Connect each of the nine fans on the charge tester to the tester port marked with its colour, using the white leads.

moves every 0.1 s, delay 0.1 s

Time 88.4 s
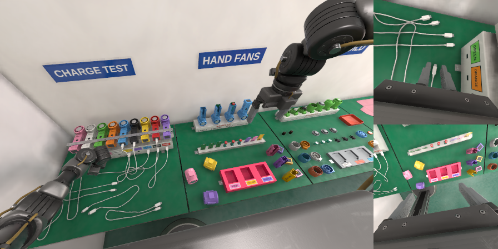C549 R572592336500600500598500519110e619498304 L359696326439579493488500599024e386620264

hold
L501506501
L501512502
L501516502
L500517501500499500500
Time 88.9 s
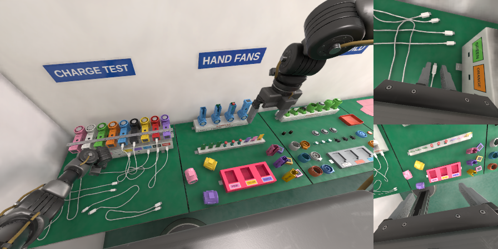C549 R572592336500600500598500519110e619498304 L359699327439579493488500599024e387620265

L500516501
L500513501
L500509500
L500506499
hold
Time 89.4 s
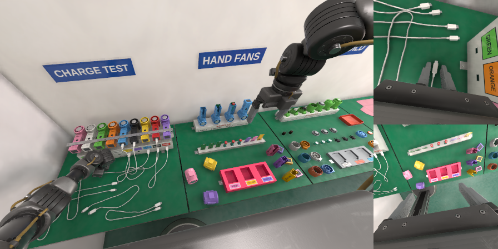C549 R572592336500600500598500519110e619498304 L359706327439579492487500599024e391620269

hold
hold
L500500500500500500476
hold
L500500500
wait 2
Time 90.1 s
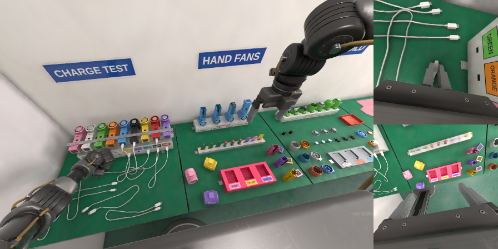C549 R572592336500600500598500519110e619498304 L359707327439579492487500599010e391620269

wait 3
L501496497
L503491493499501500500
L509484489499504500500e486503481
L515477487500507500500
L525473486500513500500
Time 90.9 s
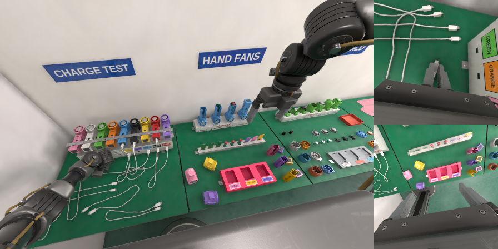C550 R572592336500600500598500519110e619498303 L362702324439579494491500600010e386621261

L535470487500519500500
L543471490500523500500
L546473494500524501500
L549476498499525501500
L552478501499526500500
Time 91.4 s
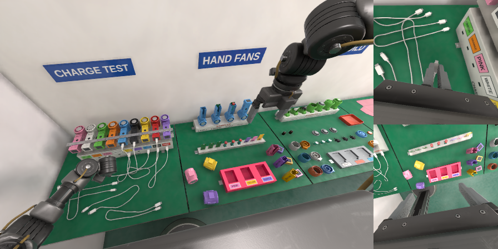C549 R572591336500600500598500519110e619498304 L379688319440579514523500597010e384626248

L552480504500526500500
L552481506500526500500
L551482510500526500500
L551484514500526500500
R500500500 L550485518500526500500
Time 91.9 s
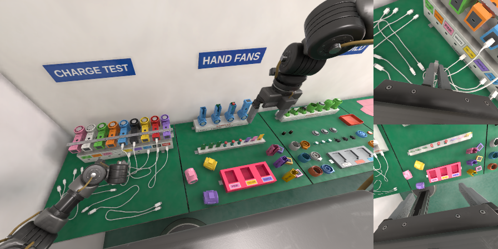C549 R572591336500600500598500519110e619498304 L409677323454578542568500573010e388628248

L549486522500526499500
L548487528500526499500
L545488534499526499500
L536491541499523500500e491457558
L527494546499519500500
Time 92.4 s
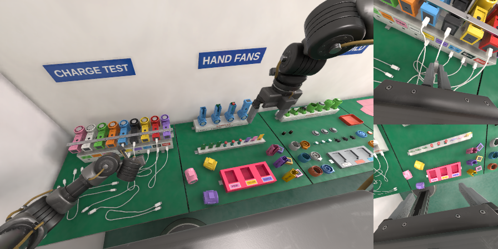C549 R572591336500600500598500519110e619498304 L433670337478579558594501534010e387617269

L514496546500513499500
L506499539
L499499527
L498499517e503492511
L498499509e501494507
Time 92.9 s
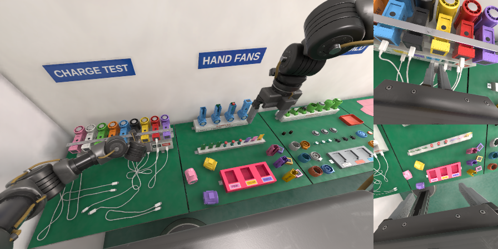C550 R572592336500600500598500519110e619498303 L438669356488579560598500520010e387606282

L499500503500500500500
hold
hold
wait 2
L500499502
L500499505
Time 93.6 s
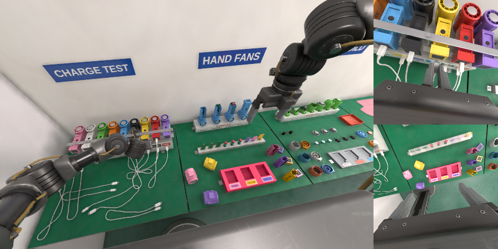C549 R572592336500600500598500519110e619498304 L438669357488579560598500520010e388605283

L500499506
L500500506
L499500505
L498499506
L497499510
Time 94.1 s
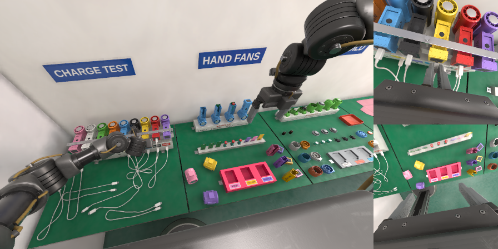C549 R572592336500600500598500519110e619498304 L438669360488579560598500520010e389605284

L497499513
L496500516
L497500518
L497500519
R500502505 L497500520
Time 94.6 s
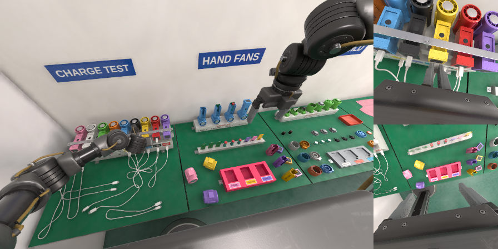C549 R572591337500600501598500519110e619498306 L438669363488580558598501519010e390605287

hold
hold
hold
L498500511
L499500505
